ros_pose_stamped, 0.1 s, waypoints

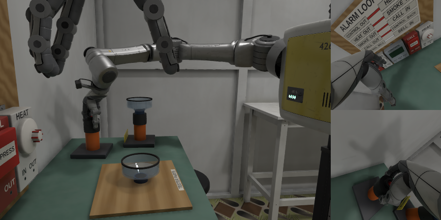R 724 -391 117, 1 1 -100, 38 -92 -1, 52, tips 13 17 134, 26 85 135, 7 86 135, -11 43 65. L 637 260 348, 0 0 -100, -100 0 0, 104, tips 9 10 133, 25 -112 135, 7 -113 135, -11 -113 131. Base. Camera 639 526 347, -21 -96 -19, -98 22 1
right_pose: {position: {x: 0.7238, y: -0.3911, z: 0.1174}, orientation: {x: -0.981, y: -0.196, z: -0.004, w: 0.006}}
right_gripper: {position: 0.0521}
right_thumb: {thumb_x: 0.0131, thumb_y: 0.0173, thumb_z: 0.1340}
right_index: {index_x: 0.0263, index_y: 0.0854, index_z: 0.1353}
right_middle: {middle_x: 0.0071, middle_y: 0.0859, middle_z: 0.1350}
right_ring: {ring_x: -0.0106, ring_y: 0.0434, ring_z: 0.0648}
left_pose: {position: {x: 0.6365, y: 0.2605, z: 0.3475}, orientation: {x: 0.707, y: -0.707, z: -0.001, w: 0.000}}
left_gripper: {position: 0.1037}
left_thumb: {thumb_x: 0.0088, thumb_y: 0.0099, thumb_z: 0.1331}
left_index: {index_x: 0.0249, index_y: -0.1125, index_z: 0.1348}
left_middle: {middle_x: 0.0065, middle_y: -0.1125, middle_z: 0.1353}
left_ring: {ring_x: -0.0114, ring_y: -0.1132, ring_z: 0.1313}
base: {forward: 0.0000, left: 0.0000, turn_left: 0.000}

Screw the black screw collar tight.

right_pose: {position: {x: 0.7236, y: -0.3915, z: 0.1188}, orientation: {x: -0.994, y: -0.110, z: 0.002, w: -0.001}}
right_gripper: {position: 0.0371}
right_thumb: {thumb_x: 0.0132, thumb_y: 0.0220, thumb_z: 0.1334}
right_index: {index_x: 0.0257, index_y: 0.0838, index_z: 0.1353}
right_middle: {middle_x: 0.0062, middle_y: 0.0844, middle_z: 0.1349}
right_ring: {ring_x: -0.0106, ring_y: 0.0439, ring_z: 0.0662}
left_pose: {position: {x: 0.6362, y: 0.2603, z: 0.3477}, orientation: {x: 0.707, y: -0.707, z: -0.001, w: 0.000}}
base: {forward: 0.0005, left: 0.0001, turn_left: 0.000}
